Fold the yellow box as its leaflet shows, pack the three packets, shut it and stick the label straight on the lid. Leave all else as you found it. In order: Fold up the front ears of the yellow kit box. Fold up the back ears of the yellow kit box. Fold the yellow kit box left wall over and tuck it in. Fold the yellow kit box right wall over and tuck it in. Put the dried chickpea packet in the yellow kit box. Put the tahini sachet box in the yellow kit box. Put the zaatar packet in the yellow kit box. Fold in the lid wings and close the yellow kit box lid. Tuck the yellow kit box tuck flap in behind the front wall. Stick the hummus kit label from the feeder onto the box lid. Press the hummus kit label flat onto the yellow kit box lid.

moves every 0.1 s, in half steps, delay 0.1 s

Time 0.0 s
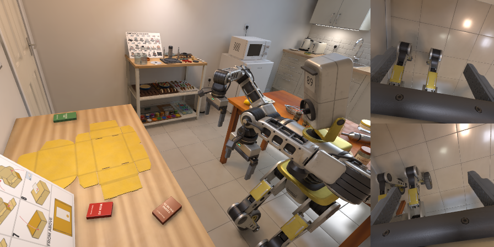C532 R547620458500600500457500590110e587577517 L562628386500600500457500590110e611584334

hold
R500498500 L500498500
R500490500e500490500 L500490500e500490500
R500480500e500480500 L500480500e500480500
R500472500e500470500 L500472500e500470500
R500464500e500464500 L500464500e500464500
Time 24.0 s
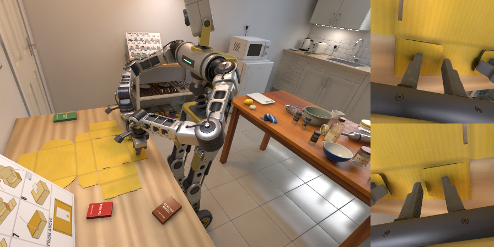C532 R445650450514595473456530585032e430592537 L458650425486595527456469584033e528586375

R490470513501500519500e488476507 L506468484485500511500
R487470516501502528500e487474505 L509470479478498514500
R488480518502502532500 L507482482473496518500
R488488518501504534500 L507488482471496519500
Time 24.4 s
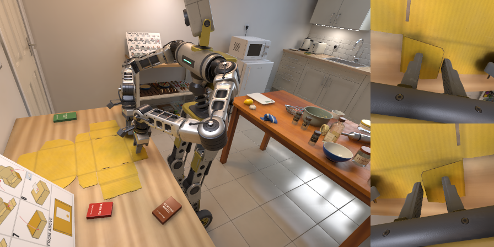C532 R444646452501596473453524585032e429588538 L459646422479596517457476587033e530584374

R488490518499504535494 L509490481471496519494
R489494515498504536500 L507494482472496521500
R488496512495506535500 L504498483473494524500
R488500512495506535500 L501498482474494526500
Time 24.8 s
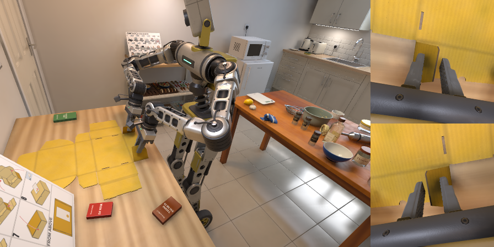C532 R441643456474593474451511586026e428587538 L461643418464593495457489590027e534584373

R488500512495506535500 L501500482476494525500
R487500510493506535500e504508490 L501500482476492525500
R487500510492508534500 L499500483474492526500
R487498510492508534500 L499498483474494526500
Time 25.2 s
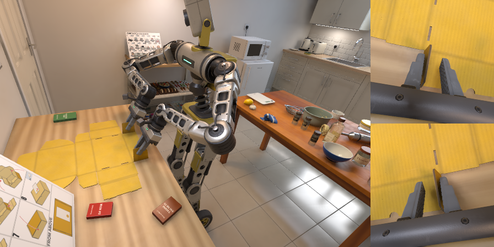C532 R438643459449581471453502588026e429589536 L462643414448582475454497589027e537588374

R489498509494506533500 L500498485477494523500e503518507
R493498505496502521500 L501498491487496514500e500508504
R496500502
L500500500498500501500
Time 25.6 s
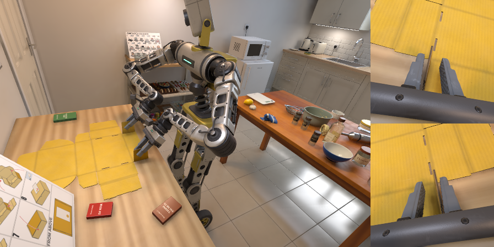C532 R436643461432567470457496590026e431592534 L462643412437567461450503587027e538591376

R500500500500500500474 L500500500500500500474
R500500500
hold
hold
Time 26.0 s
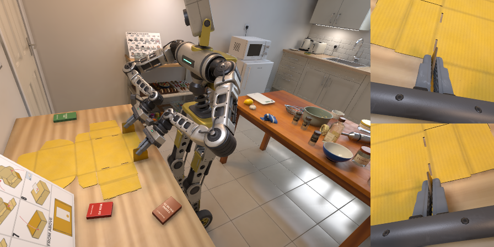C532 R436643461432567470457496590003e431592534 L462643412437567461450503587004e538591376

hold
hold
hold
R499500507507504486500 L499500503505494487500
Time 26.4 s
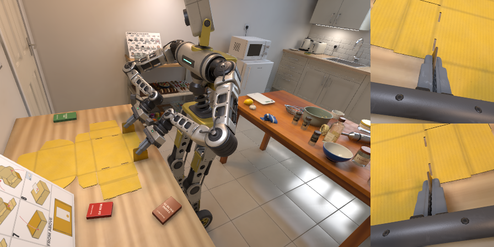C532 R436643461432567469455496589002e431592534 L462643412436567463452503588003e538591375

R498498512514506472500 L499498507513494473500
R499498513518506466500 L499498509517494467500
R499500513518504466500 L501498508517494467500
R501500513519504468500e491480504 L501500508517494467500
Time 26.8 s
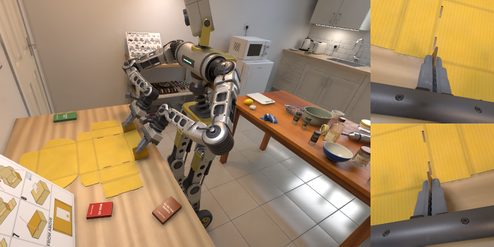C532 R436642462444579475455496589002e429589537 L461642413448579469453504588003e535588375

R500502515521506467500e491480499 L500502511517494467500
R500502515521506467500e493484499 L500502511516494465500
R502502514521504467500 L502504510516496465500
R502504514521504467500 L502504510514496466500e461490510
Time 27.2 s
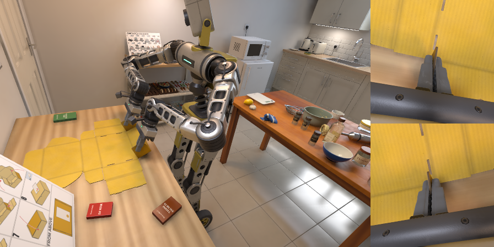C532 R436642465468594488454496589002e427584539 L461642416472594482454504589003e527585376

R502504514521504467500 L502506510514494466500e459490511
R500506515521504467500 L502508510514494466500e461498514
R502506514521504467500 L502508510514496466500
R502508514521504467500 L502510510513496464500
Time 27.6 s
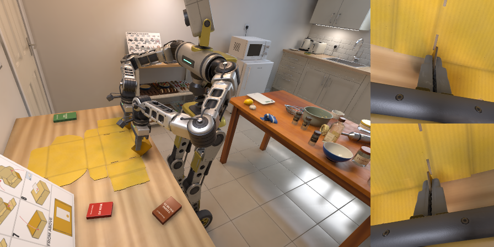C532 R436643467492600500453496588002e427584538 L461643418496600494455504589003e519584378

R502508514522504469500 L503510512513496464500
R502510514522502469500 L505512511514496466500
R504510516522502469500 L505512511514496466500
R504510516522502469500 L505514513513496464500
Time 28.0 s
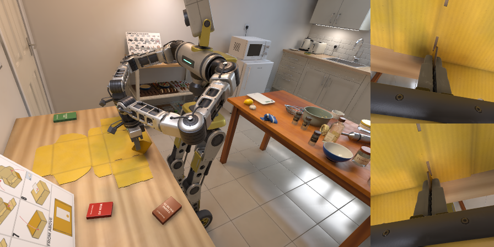C532 R436644470514598511452497588002e427584536 L461644421518598505456503590003e514585381

R504512516522502469500 L505514513511498465500
R504512514522502469500 L505516513511498465500
R504512516522502469500 L507516512512498467500
R505512517523502471500 L508516514512498467500e460504539
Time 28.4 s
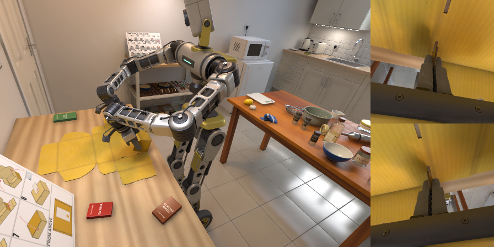C532 R437646473538589524451497587002e429587530 L462646424542589518457503590003e506588388

R506510515520500476500e507498465 L508514514510498472500e462494533
R505502511505500502500e490478502 L508504508495498498500
R505492507490502528500 L509496505481500523500
R509488507484502539500 L510492504476498536500
